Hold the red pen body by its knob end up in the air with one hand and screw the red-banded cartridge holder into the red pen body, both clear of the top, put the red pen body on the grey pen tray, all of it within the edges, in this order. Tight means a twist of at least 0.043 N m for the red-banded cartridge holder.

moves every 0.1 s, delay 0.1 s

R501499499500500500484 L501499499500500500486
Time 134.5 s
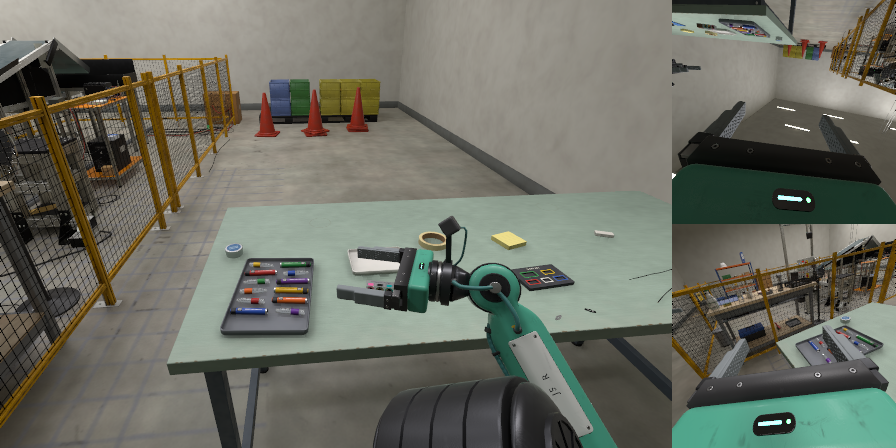C527 R506587373405508530531500595110e593640293 L369590274518506598402493519110e404640159

R495505505500499496500 L506500505500502500500
R485513513499498491467 L515502514499505500475
R476522523497497486500 L523505524498509499500
R471528530496496481484 L530507532497511499486
R468531533496496478500 L533507536497512499500
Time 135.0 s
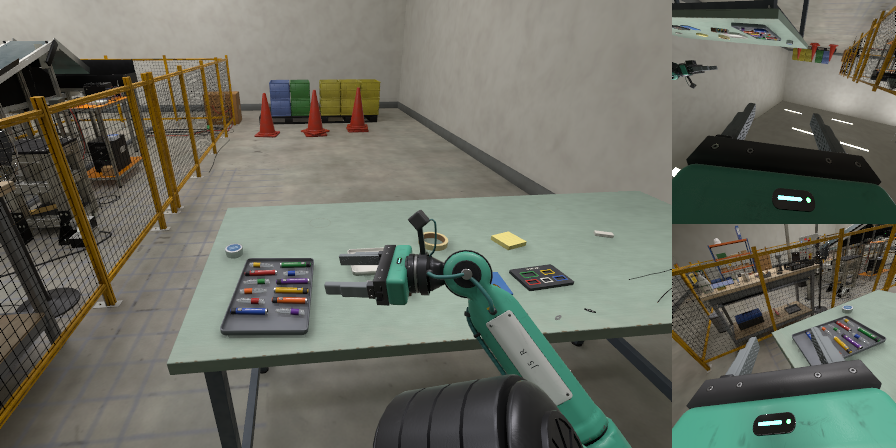C527 R497596383407527525526498597061e599631310 L378593284530508595405495530068e402640166

R466532533497496477484 L536507537496513499486
R466532533497496477500 L536507536496514499500
R467531534497496477484 L536507536497514499486
R468531534497496477500 L535507535497513499500
R468530533496496478500e472442566 L535507535497513499500
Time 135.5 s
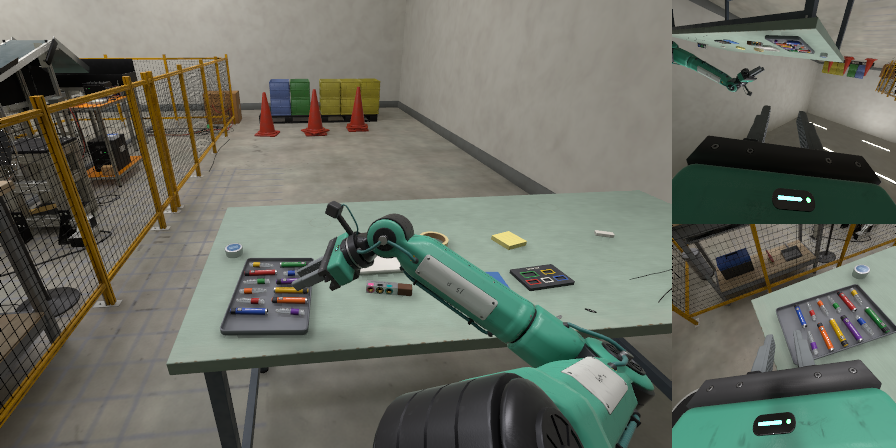C528 R478615401425565515515496599028e594606346 L397597304553514584415500553040e400638185

R468529533497496478500 L534507534496513499500
R469529532497496478500 L532506532497513499500
R471525530497497479500 L529505529497512499500
R474522528498497481500 L527505526497510499500
R478518524499497484500 L523504522498508499500
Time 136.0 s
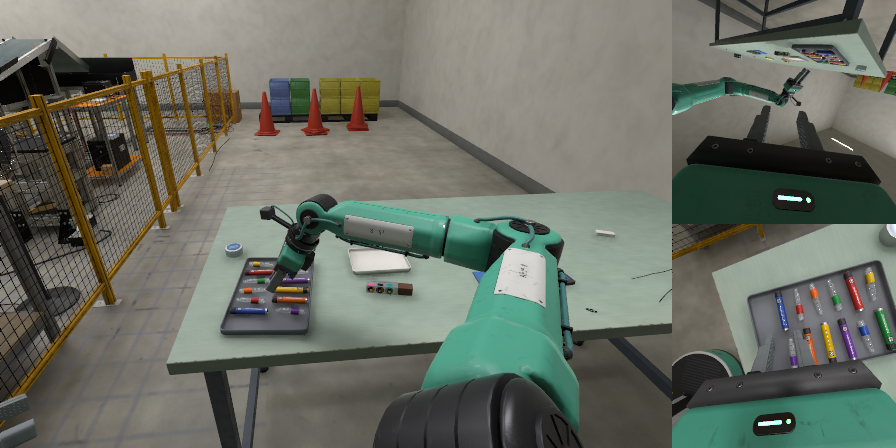C528 R462631418456590504506498600028e570570375 L414600322571517568430505571040e402633205

R482515520499498486500 L520503518499507499500
R485512516498498489500 L516502514499506500500
R488509512499498491500e452472509 L513501512499505500500
R492505507500499495500e467483505 L508500507499503500500
R497500502500500498500 L504499502
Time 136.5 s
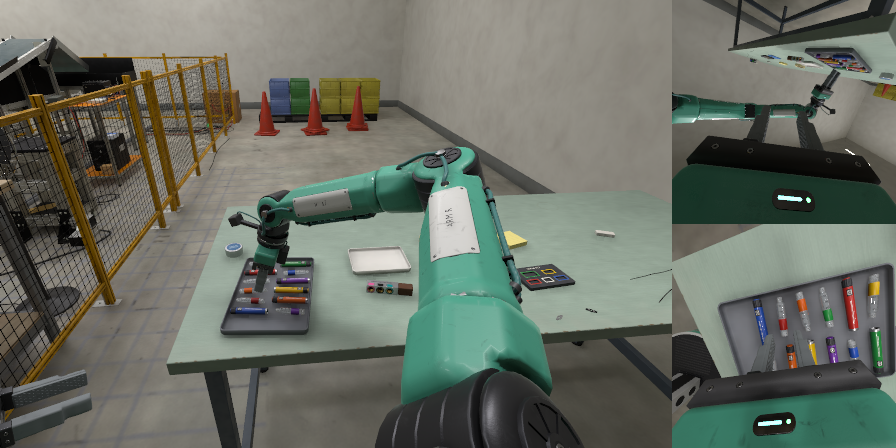C528 R455638427474597500502500600028e545551382 L422602330578517560438508578040e405629215

hold
L501499498
hold
hold
hold
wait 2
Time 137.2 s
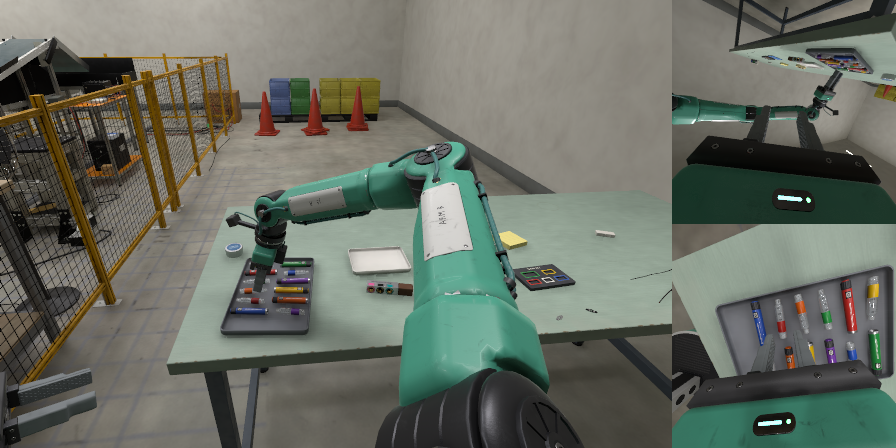C528 R455638427474597500503500600028e544550382 L422602330578518560438508578040e404630215

R502497497 L501498497
hold
hold
hold
R500509496500501500500e492498501
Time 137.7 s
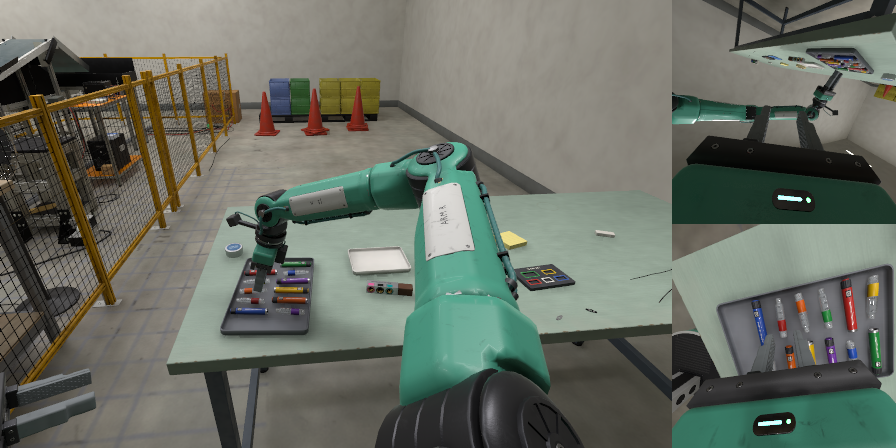C528 R455638427474597500503500600028e544550382 L422602330578518560438508578040e404630215

R500520494500503500500e487494501
R498522495
R496518497e482498502
R496514498e484497501
R498509499e486497501
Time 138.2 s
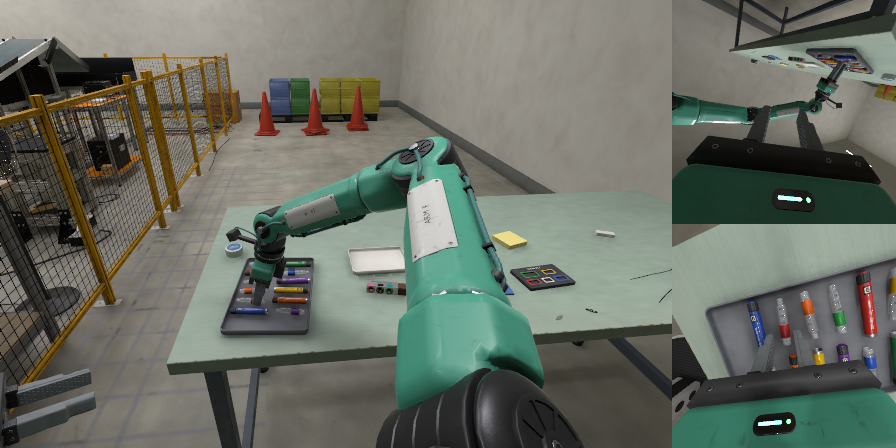C528 R454648425474597501505500600028e538548382 L422602330578518560438508578040e404630215

R499504499 L501498498
hold
R501498499501500500500
R501497499501500500472
hold
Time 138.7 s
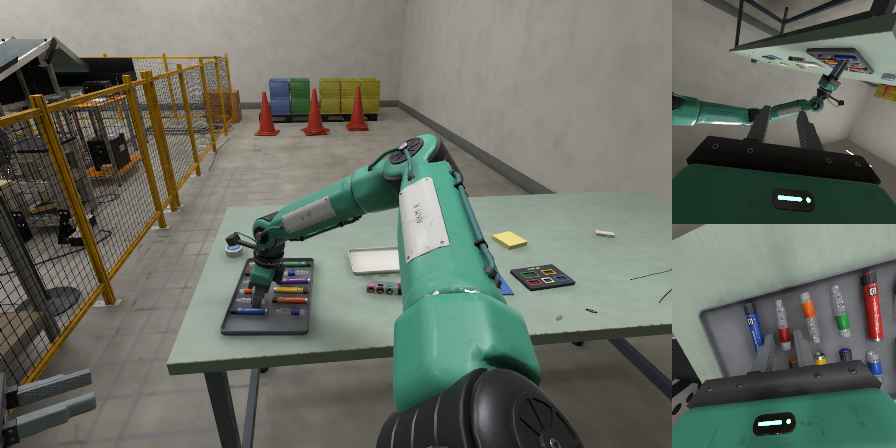C528 R453650425474597502506500600028e536548383 L422602330578518560438508578040e404630215

hold
hold
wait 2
R501484498
R500469496500500501500
R497461484498498507500
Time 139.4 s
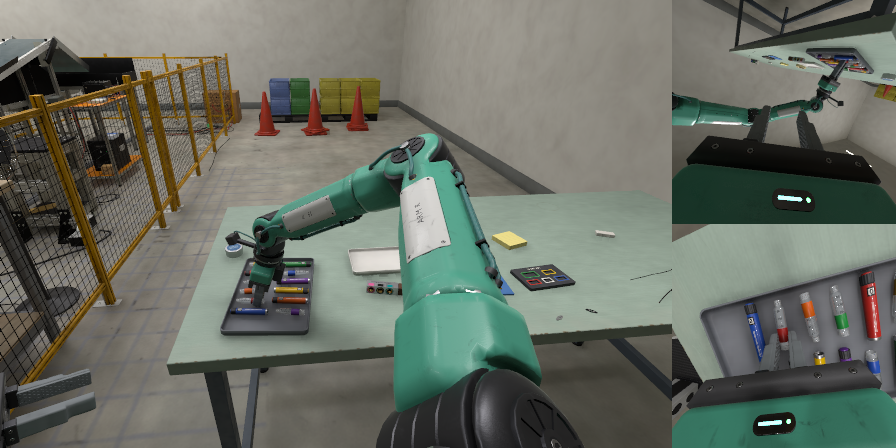C528 R453646425474597502506500600014e539546382 L422602330578518560438508578040e404630215

R493462469496496513500
R488470455495495520500 L501499499
R484480445494494524500
R483485441493492527500
R483485440493492527500
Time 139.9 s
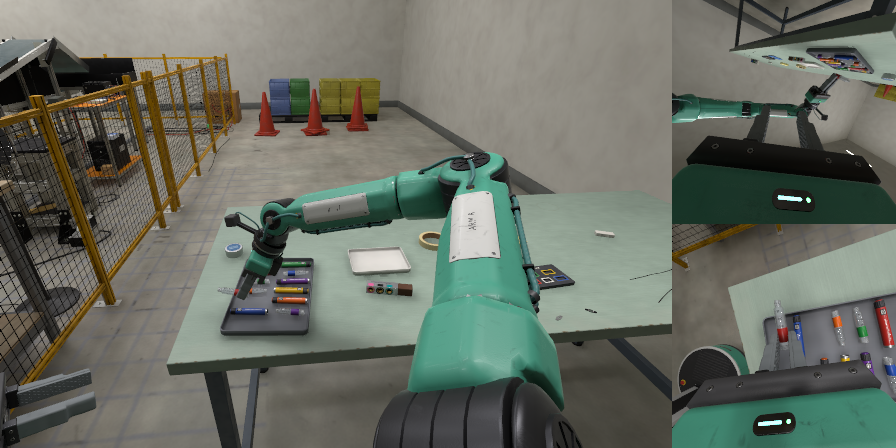C528 R446630404445583491496508600014e563561378 L422602330578518560438508578040e404630215

R483484439493492527500
R484484439493492527500e522538487
R486484440494492527500
R487484441494493527500
R488484442493493527500
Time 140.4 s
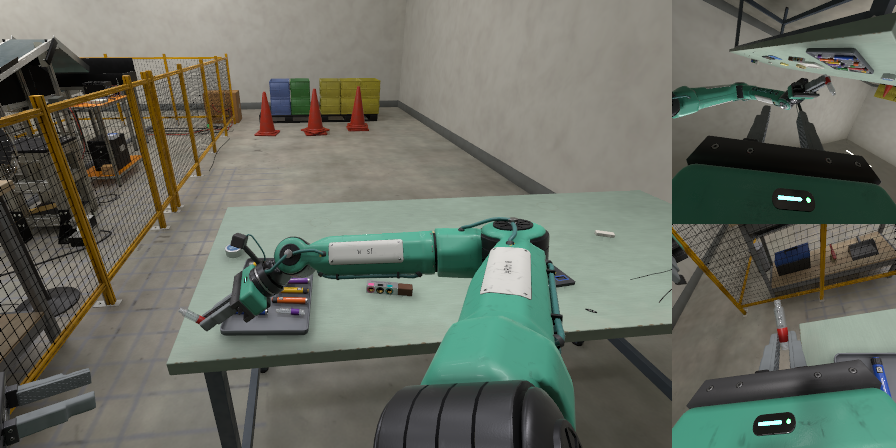C528 R437622373415545473476513596014e575585370 L422602330578518560438508578040e404630215

R488484442493493526500
R488485446494493524500
R490486453495493521500
R493488460495494518500
R494490467496496515500
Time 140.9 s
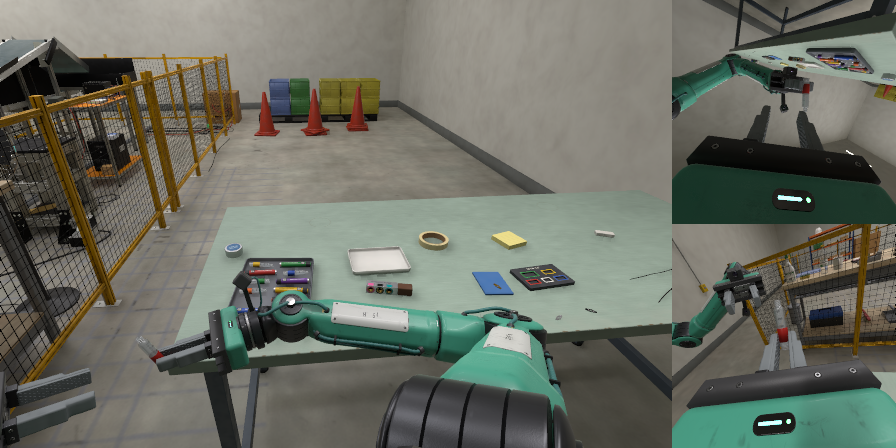C528 R431613345409501459460509591014e572624353 L422602330578518560438508578040e404629215

R496493473497497512500
R497494480498498509500
R499496488499498505500
hold
hold
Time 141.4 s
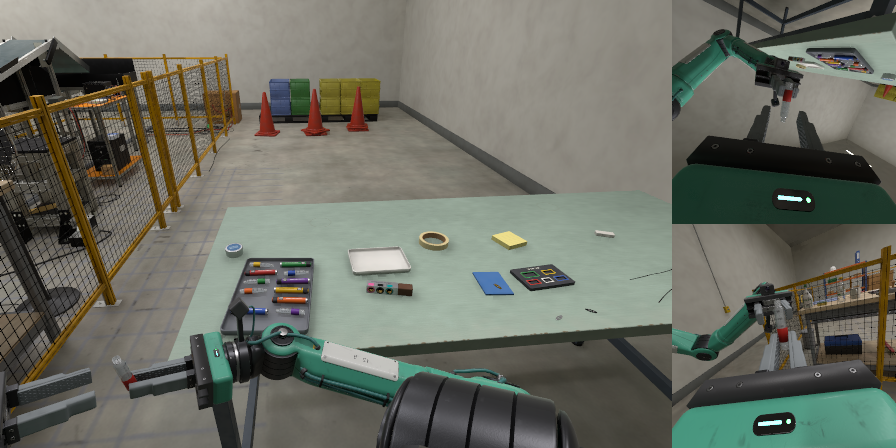C528 R429610335412484456454506589014e567637344 L422602330578518560438508578040e404629216

hold
hold
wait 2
R500500499
hold
hold
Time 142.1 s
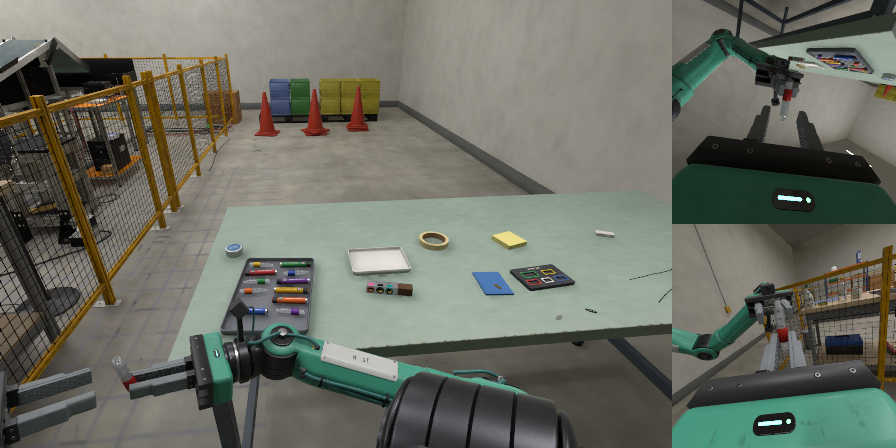C528 R429611335412484456454506589014e567637343 L422602330578518560438508578040e404630216

hold
L508498506500500500494
L516497513
L518499514
L516501511
L512501507
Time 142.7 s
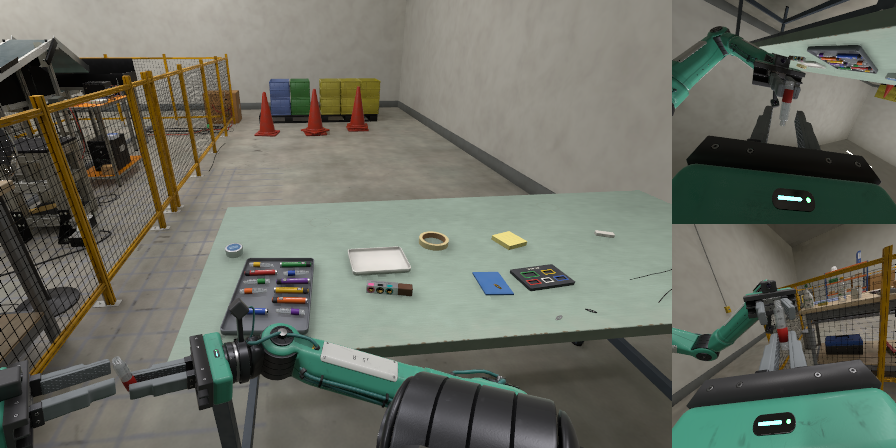C528 R429611335412484456454506589014e567636343 L428602336578518560438508578034e407629220

R500499498 L509500504
L505500502
hold
hold
L500498498500500500466
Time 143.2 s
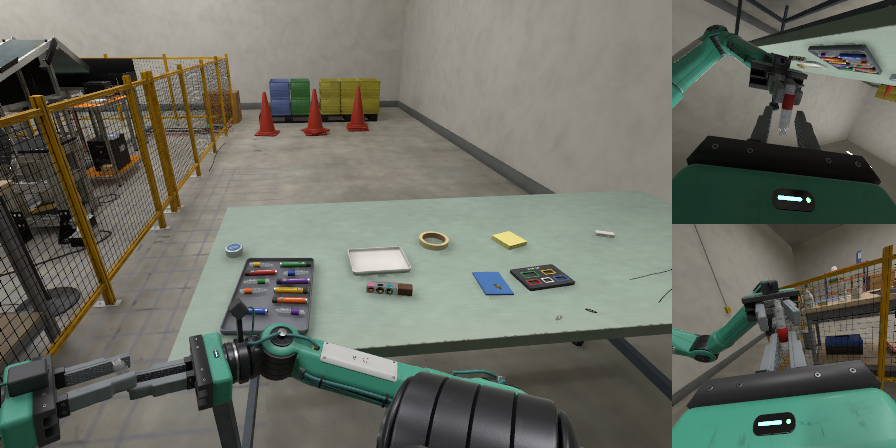C528 R429611335412484456454506589014e567637343 L431603338578518560438508578034e408629221

hold
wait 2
L501499498
hold
hold
R500499499500501500522
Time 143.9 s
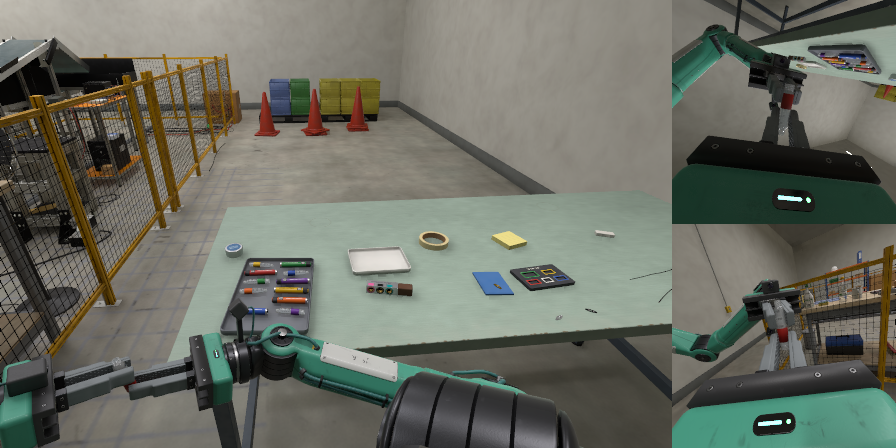C528 R429611335412484455454506589014e567637343 L431602338578518560438508578014e408629221

hold
hold
hold
R507505502
R517514507
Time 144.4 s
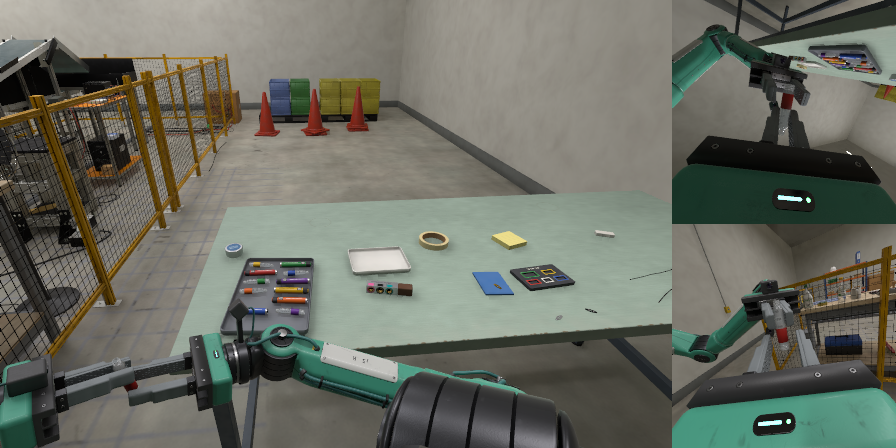C528 R429611335412484456455506589036e568637342 L431602338578518560438508578014e408629221

R521520519501501496500
R519520537503502489500
R513516552505503483500 L500498500504499503500
R507512559507504480500e508442548 L499496500510498508500
R503509562507505479500 L499494500517497513500
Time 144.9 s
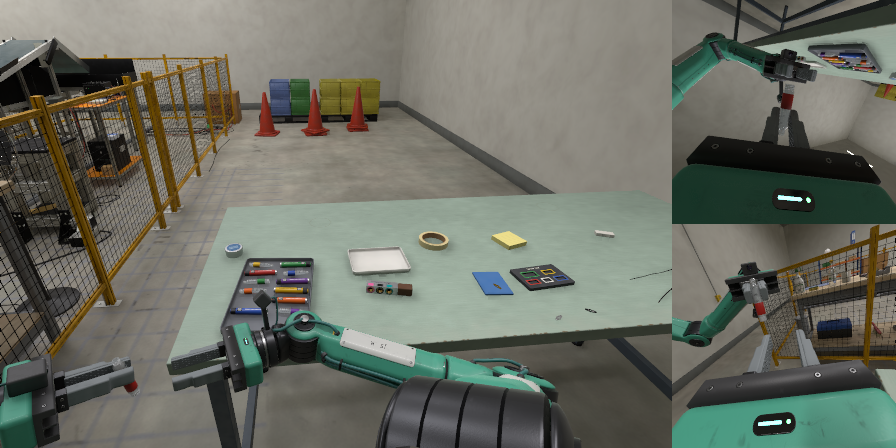C528 R438621354409503459459509591036e576621352 L431602338577518561437502578014e408630221

R503508562507505478500 L498492500522496516500
R504507562507505478492 L498491500524496518500
R504507561507505478500 L498491500525495519500
R505507558507505479500 L499491500524495518500
R506506553507505481500e479470519 L499491500521496516500
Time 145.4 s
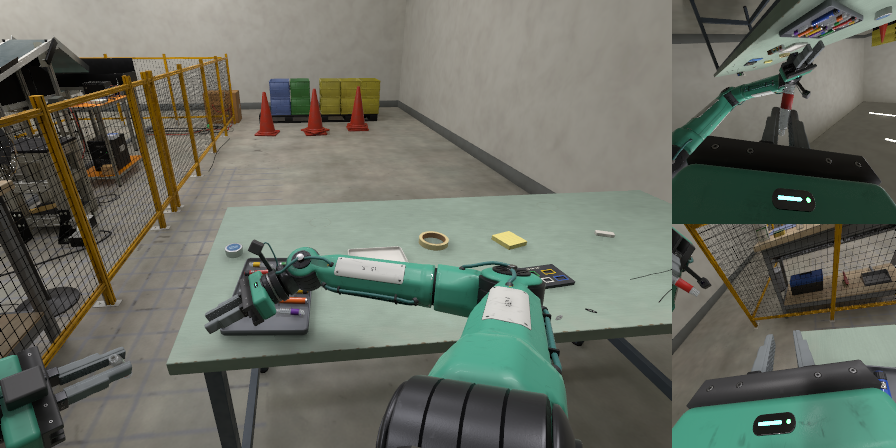C528 R439627388416544469471512595028e570588372 L429598339566512574439452562014e411635217

R507505548506504483500e478502510 L499491500519497514500
R507506548505504483500e472524506 L500491500520497515500
R507507551506505481500e462535505 L499491500522496516500
R506507553506505480500e451537505 L499491499522495516500
R506507553506505480500e446524507 L499491499522496517500
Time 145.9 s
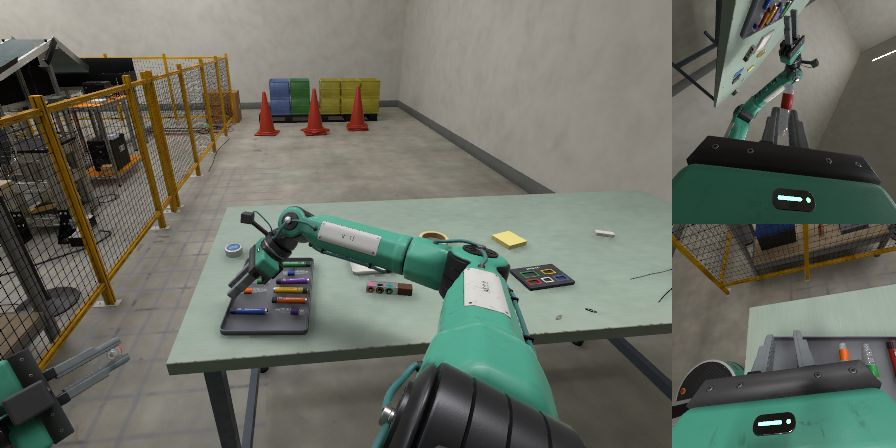C528 R442631417434573481481509598028e553598376 L428594339558500581455416532014e417640216

R505507552506504481500e446505510 L499490499523496518500
R506506550506504481500e445496510 L499489499524495518500
R506505546506504482500 L501489498524495518500
R505504539505503485500 L501489498523496517500
R504502532505502488500 L500491498521497515500
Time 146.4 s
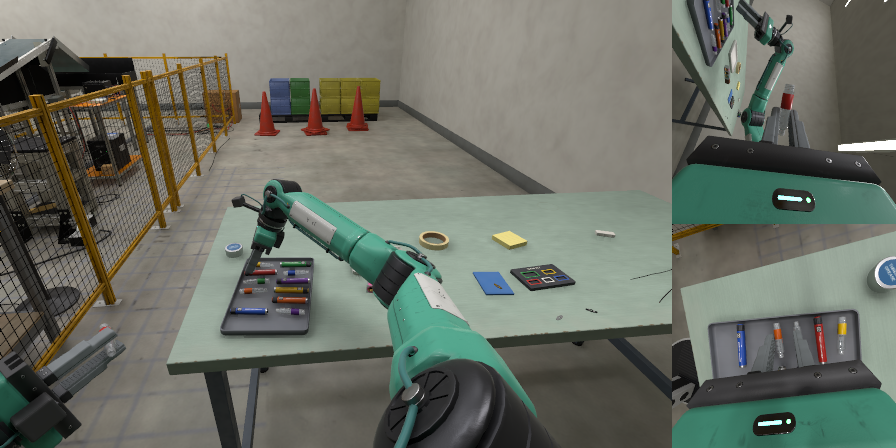C528 R446635445462592493491504600028e526595380 L428589339553482583485402488014e425645217

R502502524504501490500 L500492498518497513500
R501501516503501492500 L501493498515497511500
R499500506 L501494498511498509500
L501496498508498506500
L501497498504499503500
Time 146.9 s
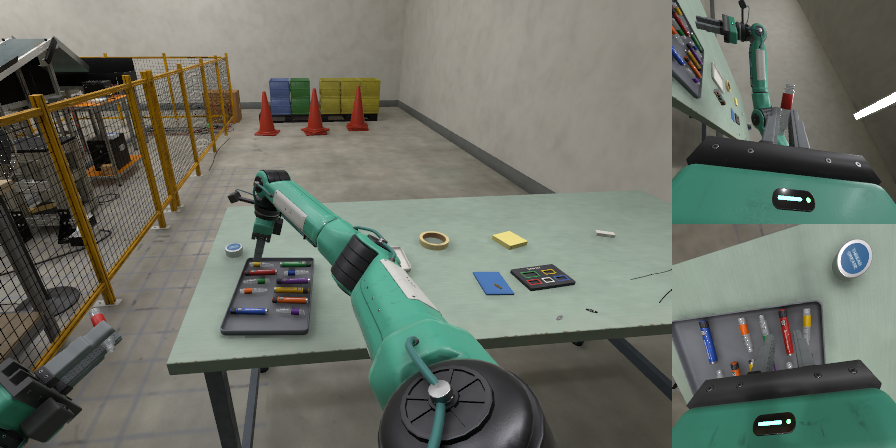C528 R447636456474597498494501600028e515591381 L428586339554470579507408461014e431646220

hold
L500499499
hold
hold
R501498498
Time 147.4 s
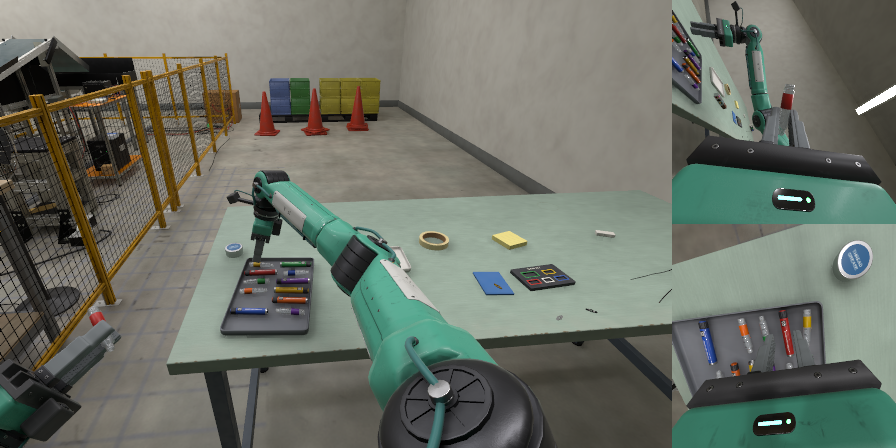C528 R446636456474597498494500600028e515591381 L428585339554469578509409459014e431646220

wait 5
R500497498
hold
R501498498
hold
R501499498
R496505498
R490514498501499500500
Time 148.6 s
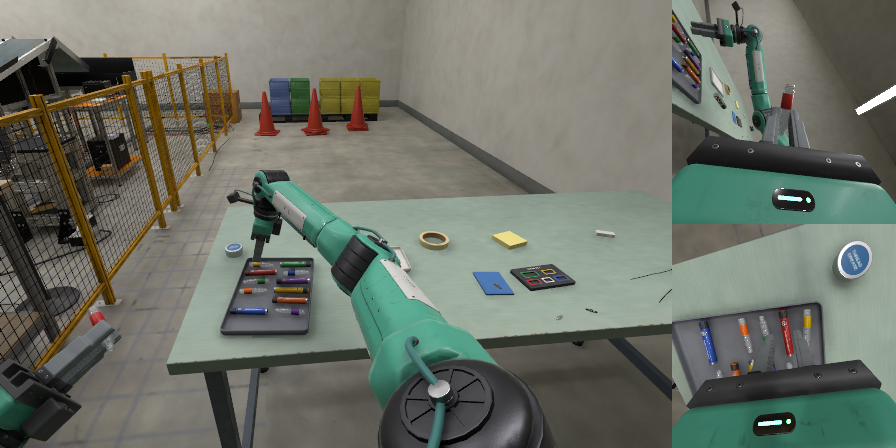C528 R446636456474597498494500600028e514591381 L428585339554470578509409459014e431646220

R489519498
R492519498
R495516498
R497513498
R497510498
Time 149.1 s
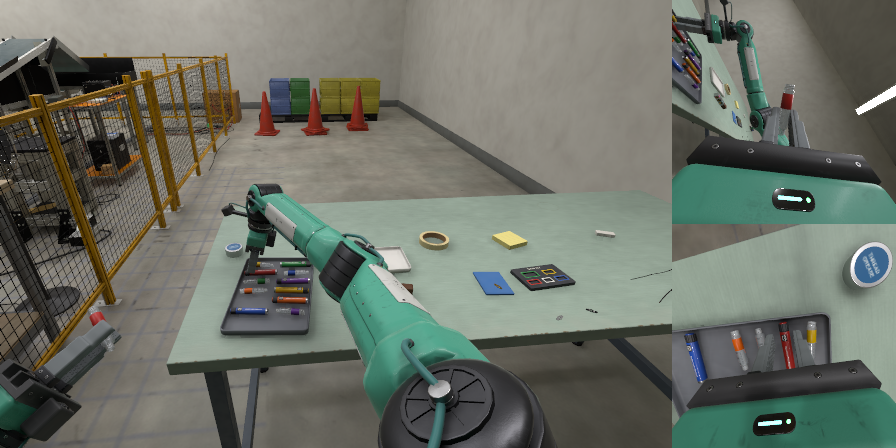C528 R442646456474597498493500600028e509593379 L428585339554470578509409459014e431646220

R498507498
R499503498
hold
hold
R501498498500500500472
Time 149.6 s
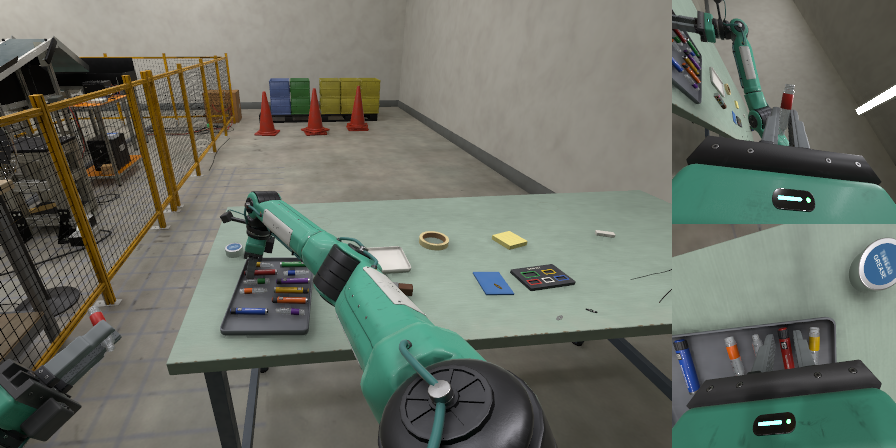C528 R440649456474597498493500600028e507594379 L428585339554469578509409459014e431646220

hold
hold
hold
hold
hold
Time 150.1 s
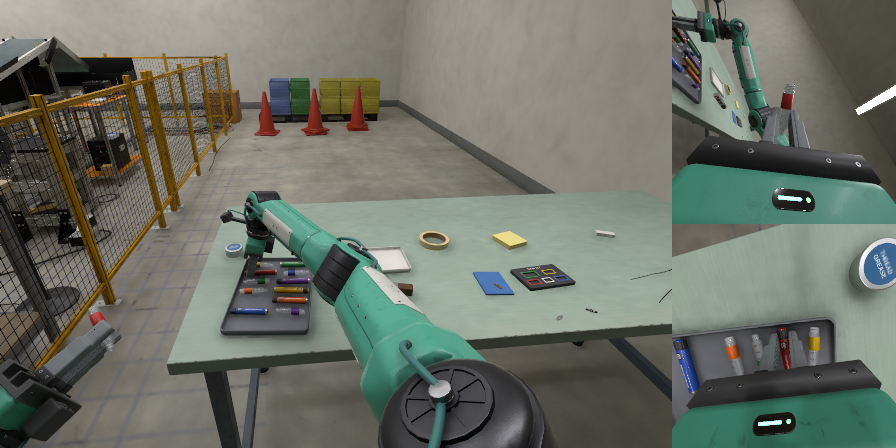C528 R440649456474597498493500600015e507594379 L428585339554469578509409459014e431646220

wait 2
R501484497
R500468496
R497456487500503502500
R492453475499506503500
R487458463498508505500e523507501
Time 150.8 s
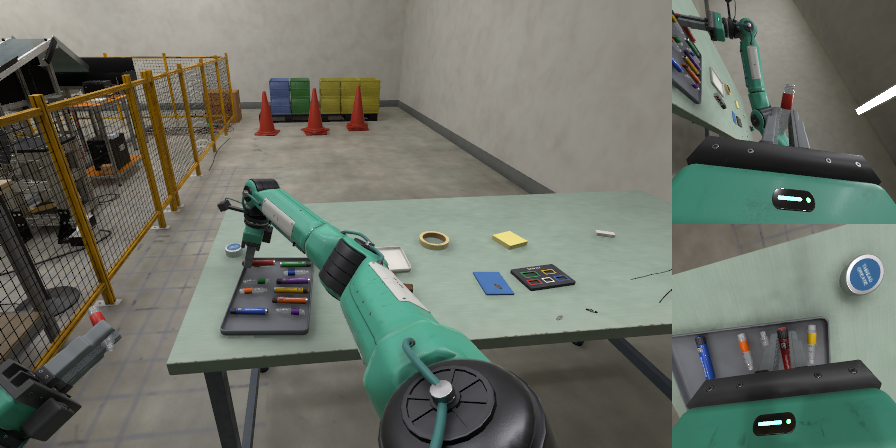C528 R439636452473596499496499600015e515592381 L428585339554469578509409459014e431646220

R483464455497509507500
R481468451497510507500
R481469450497511507500
R481469450497511507500
R480469449497511507500
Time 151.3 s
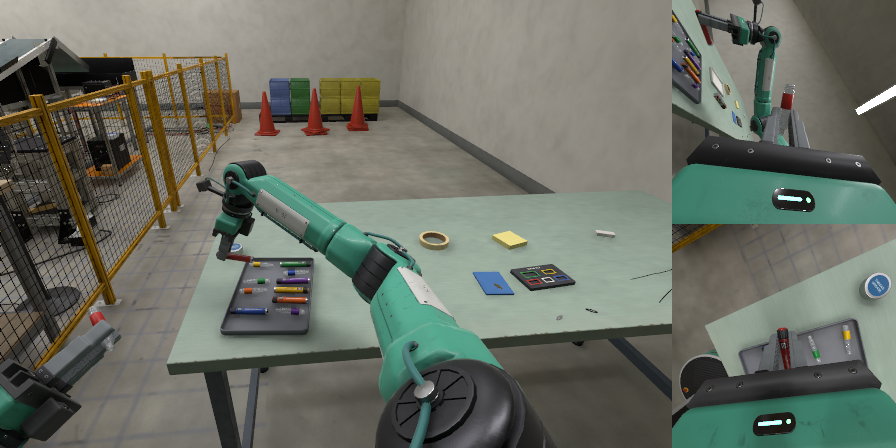C528 R430617428462593502514504599015e527595380 L428585339554469578509409459014e431646220

R480469450497511507500
R480469450497511508500e496507498
R481469450497511508500
R481470450497511507500
R481469450497510507500
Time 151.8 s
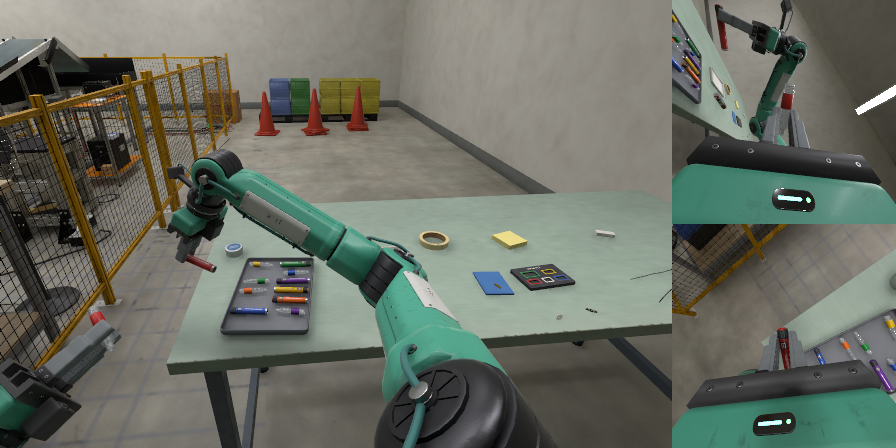C528 R420601402451587507534511593015e525597380 L428585339554469578509409459014e431646221

R481469451497510507500
R481469451497511507500
R481470452497511507500
R484473456498509506500
R486475460498508505500e466501494
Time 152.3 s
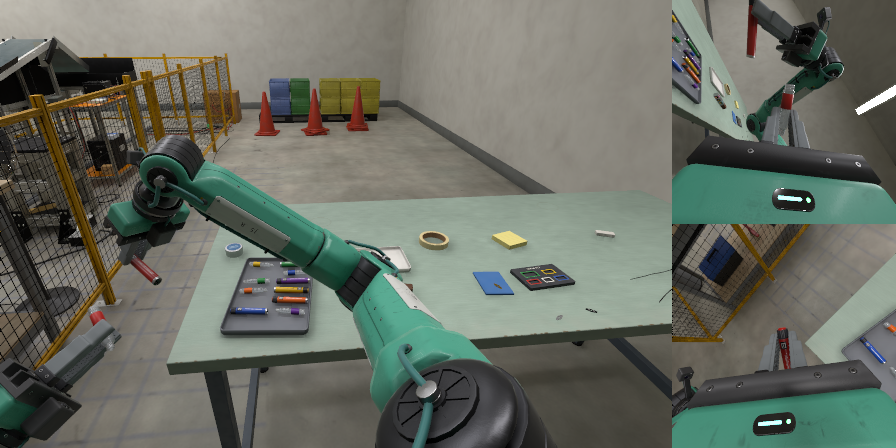C528 R410585376443581514550521584015e512598379 L428585339554469578509409459014e431646221

R488478465498507505500
R489482471499506504500
R492485477499505503500e483491498
R494488482499504502500e492487502
R498493490e497491502
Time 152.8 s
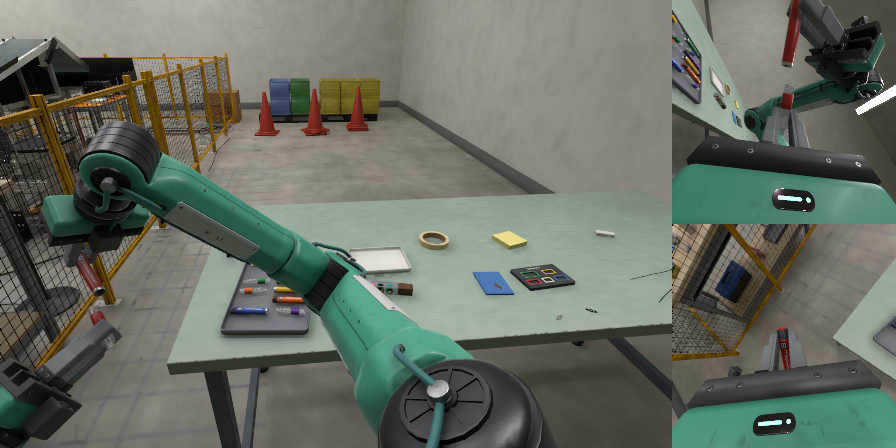C528 R404576361439577519558527577015e500595377 L428585339554469578509409459014e431646221

R500497496e500498501
hold
hold
hold
L499497500501499501500
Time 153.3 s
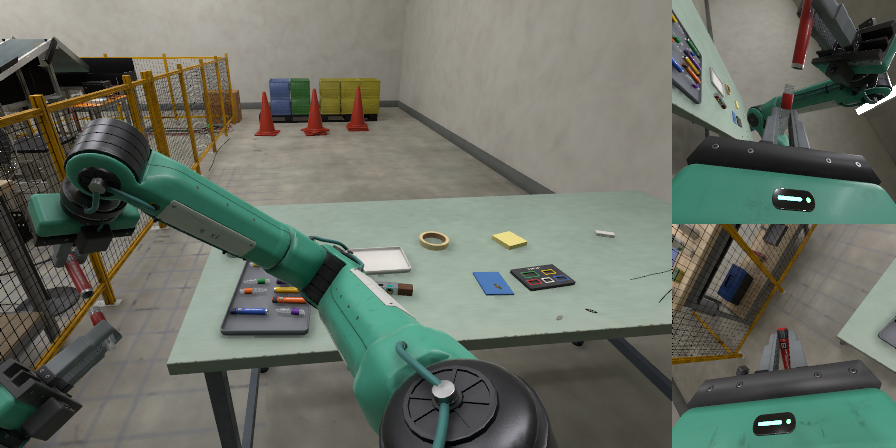C528 R403575359439577519559528576015e500594377 L428585339554469578509409459014e431646221

L498495502e492496501
L498494503501499500500e488494500
L497495502501499500500e490495500
L497495502501498500500e495496502
L498495502
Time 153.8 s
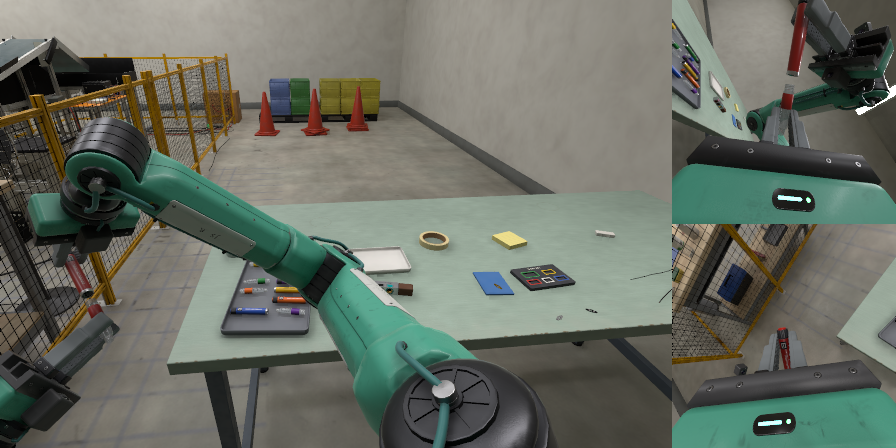C528 R403575359439577519559528576015e500594377 L426583342552468579510410458014e427644221

L498496502
L498497502
L498497501
L498497501
L498497500
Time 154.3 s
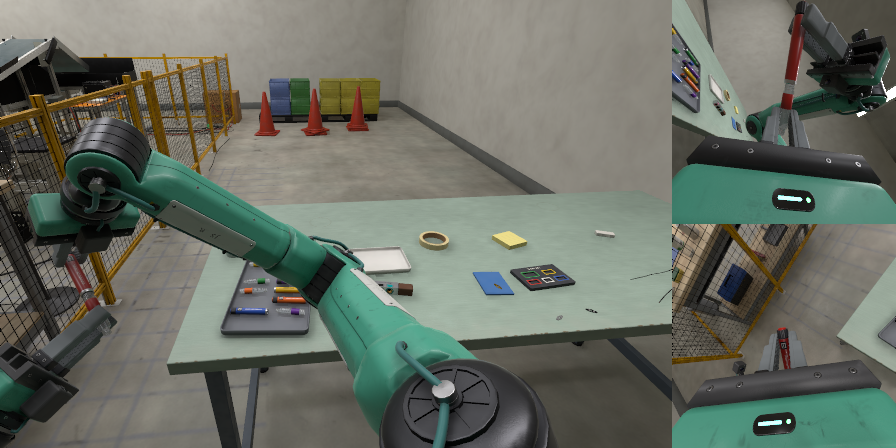C528 R403575359439577519559528576015e500594377 L425582343552468579510410458014e427642222

L499497500
R501499498500500500500
L500498499
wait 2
L500499499496497505500
L499500499491494510500
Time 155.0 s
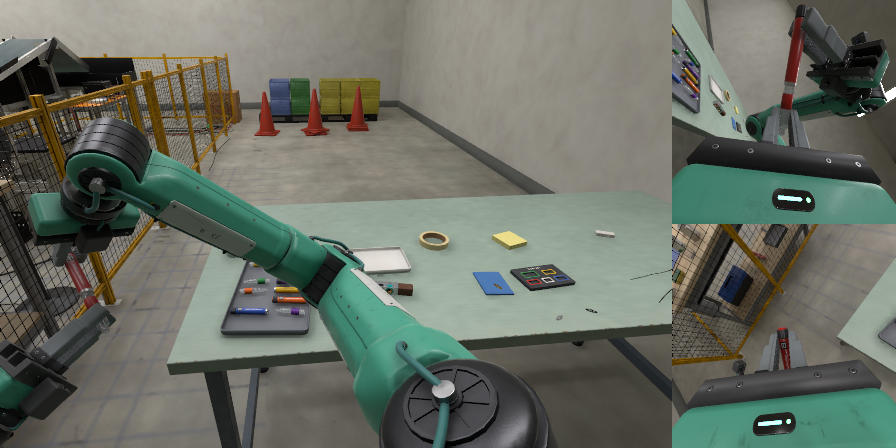C528 R403575360438576520559528576015e500594377 L425582344552470580511410459014e424641222

L498500499487491515500
L498501499484489518500
L498500499482489519500
R501500498 L498500499482489519500
L498500499482489519500
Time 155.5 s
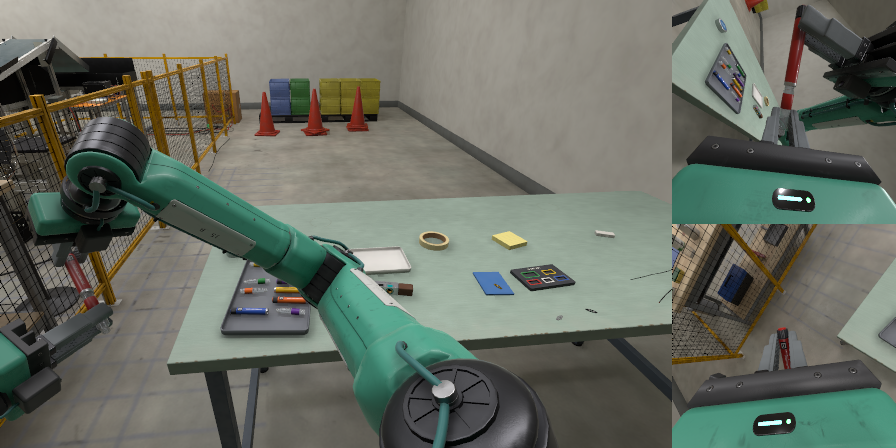C528 R403575359439577519559528576015e500594378 L425583344540510591543410491014e404628217

L497500498483488519500
L496499498483488519500
L496499498483488518500
L497498498485489517500
L497498498487491514500
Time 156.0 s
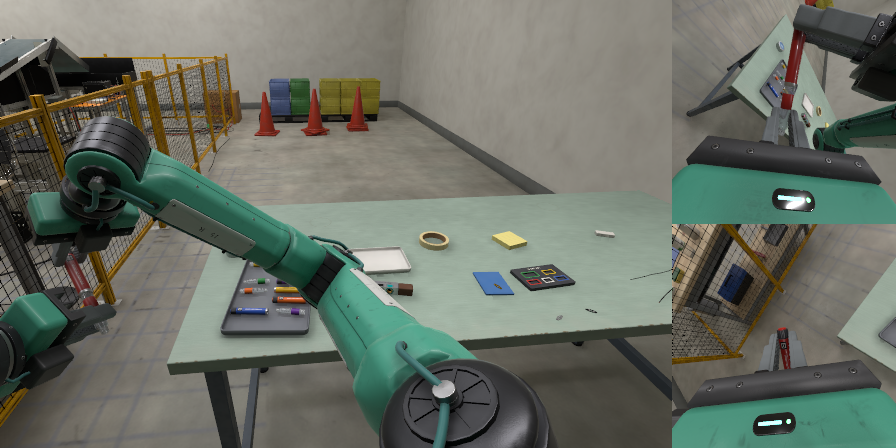C528 R403575359439577519559528576015e500594377 L424585344510550586568434531014e395609225

L497498497491493511500
L498498497494495507500
hold
L499497498500499501500
hold
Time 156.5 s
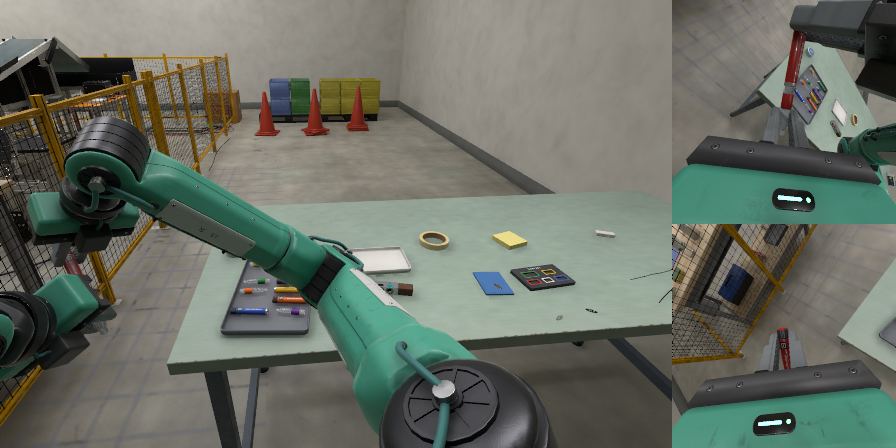C528 R403575359439577519559528576015e500594377 L423585343496562578574449544014e394601229

hold
L499497498501499500516
hold
hold
hold
R500499499 L501500499501500500520
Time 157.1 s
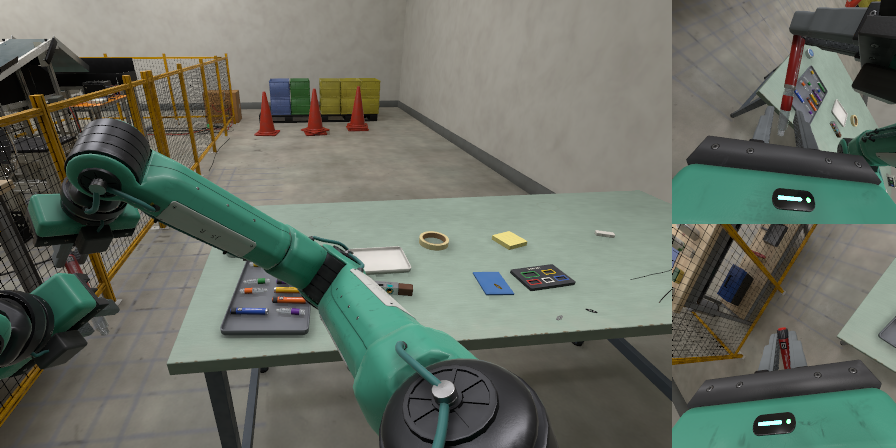C528 R403575359439576520559528576015e500594377 L423584343495562579573449545030e394601229

R498503502499503500500 L497502501505501500500
R495507506497506500500 L492505503511502500500
R492513512496509500500 L485509506518504498500
R490518517494513500500 L481512509523505495500
R487523521493516500500 L476516512527503490500
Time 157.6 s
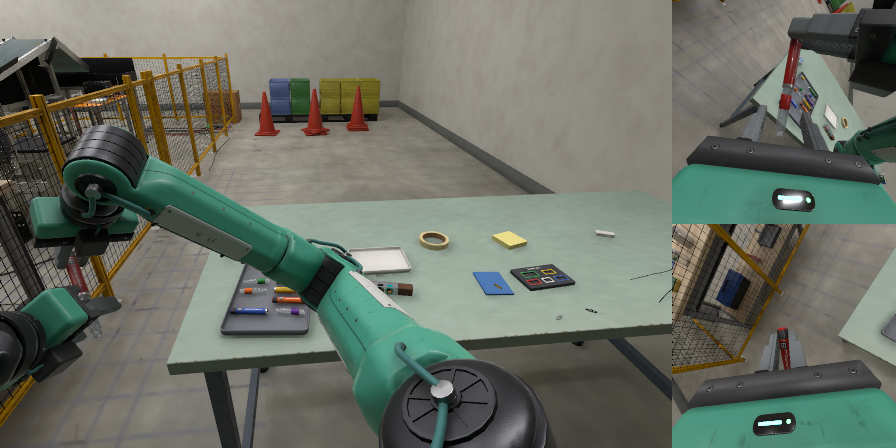C528 R401580364441578522567531568015e499596376 L418588346500545589574440531050e395615220

R485526524492518500500 L472518514530501486500
R484529525491520501500 L469519515528499481500
R485529526492520501500 L467520515525497474500
R487525523493518500500 L469517514520497463500
R489521519493515500500 L473514512515499454500e497496500
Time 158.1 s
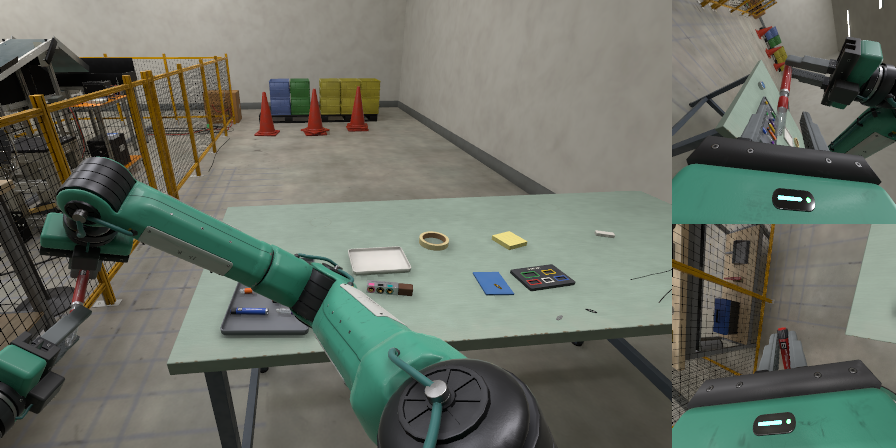C528 R392595378450582529585540535015e495602373 L402598355505497600544411495050e406633213

R491517514495512500500 L477511510509500449500e493491504
R492514511496510500500 L480510508504501448500e500496507
R494510509497508500500 L487507506501503452500e500496508
R496507507497506501500 L490505505500504457500e491487505
R497506506498506501500 L491504504498505457500e490486505
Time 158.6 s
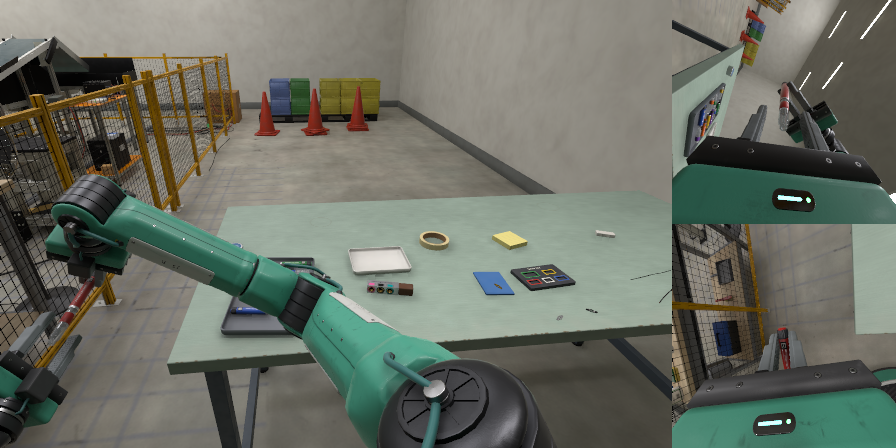C528 R387604385456585530590542514015e491604370 L391604360497484599455412485050e404629215

R496506506498506500500 L491504504497506453500e493489505
R496506504498505500500 L493503504497507452500e488483504
R497504503498503500500 L495503503498507455500e489484504
R498503503499503500500 L496501501498506457500e497493505
R499502502499503500500 L497501501498506454500e503499506
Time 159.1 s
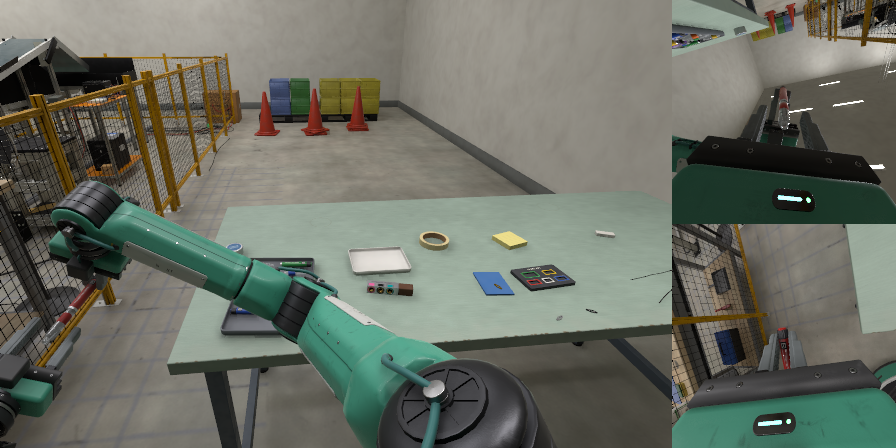C528 R385608388459586530591542504015e489605369 L386607363499491600403477497050e400623217

R499502501499502500500 L498500501498506451500
R499501501499502500500 L498500501498506449500
R499501501 L498500500498505450500
R500500500500501500500 L499499500499503455500
L500499499499502462490e494491501
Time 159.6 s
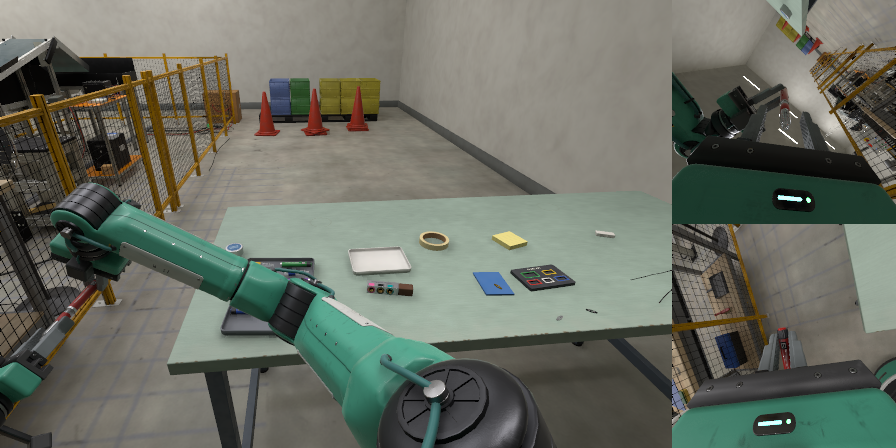C528 R384610390460586531591542500015e488605369 L385608365503493600424564507050e398620218

L501499498499502472500
L500498498499501482500e495492501
L500498498500501491500
hold
hold
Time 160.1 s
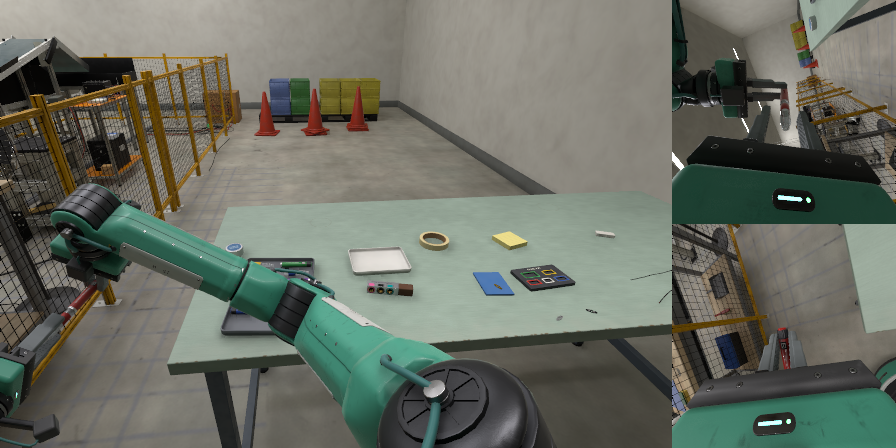C528 R384610390460586531591542499015e488605369 L384608365504493600454588508040e396617217

hold
hold
L501500499501501500486
L500501499501502500470
hold
hold
